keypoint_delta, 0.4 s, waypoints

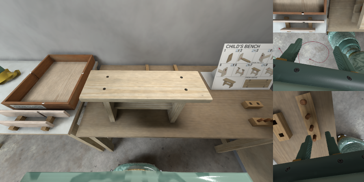R 701 463 187, 0 100 1, -1 1 -100, 33. L -404 168 213, 0 100 1, 97 0 -23, 77. Base. Head 0 52. Camera 1328, 0 79 61, 100 0 0

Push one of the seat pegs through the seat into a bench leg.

R501500499499500501499501501 L501499499499501500499501500 B520527500
